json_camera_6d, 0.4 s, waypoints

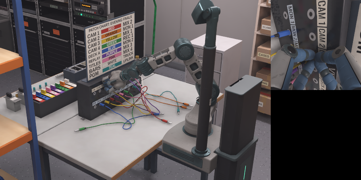R -162 -23 2349, -62 32 72, 15 -85 51, 5, tips 0 -16 155, 9 0 153, 0 8 152, -15 0 155. Base. Camera 2016, 0 -90 -43
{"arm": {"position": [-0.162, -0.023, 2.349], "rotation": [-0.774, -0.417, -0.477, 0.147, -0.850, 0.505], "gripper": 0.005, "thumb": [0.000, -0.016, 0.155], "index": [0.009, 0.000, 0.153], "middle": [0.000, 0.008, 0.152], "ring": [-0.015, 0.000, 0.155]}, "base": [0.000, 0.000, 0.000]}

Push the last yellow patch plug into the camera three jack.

{"arm": {"position": [-0.142, -0.030, 2.329], "rotation": [-0.767, -0.424, -0.481, 0.158, -0.852, 0.500], "gripper": 0.027, "thumb": [0.000, -0.024, 0.158], "index": [0.023, 0.000, 0.157], "middle": [0.000, 0.022, 0.158], "ring": [-0.024, 0.000, 0.158]}, "base": [0.000, 0.000, 0.000]}
